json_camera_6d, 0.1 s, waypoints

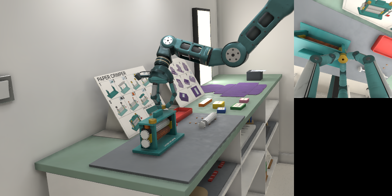R 62 28 1252, 7 98 20, 62 -20 76, 22, tips 0 -19 151, 17 10 152, -16 10 151. Base. Camera 1277, -7 -98 -19
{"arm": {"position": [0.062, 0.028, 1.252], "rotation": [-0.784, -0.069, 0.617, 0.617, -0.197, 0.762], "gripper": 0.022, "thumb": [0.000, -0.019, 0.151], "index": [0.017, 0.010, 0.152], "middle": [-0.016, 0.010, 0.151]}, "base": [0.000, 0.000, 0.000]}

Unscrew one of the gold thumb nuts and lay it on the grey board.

{"arm": {"position": [0.063, 0.029, 1.252], "rotation": [-0.784, -0.067, 0.618, 0.617, -0.199, 0.761], "gripper": 0.008, "thumb": [0.000, -0.013, 0.148], "index": [0.006, 0.004, 0.146], "middle": [-0.007, 0.004, 0.147]}, "base": [0.000, 0.000, 0.000]}
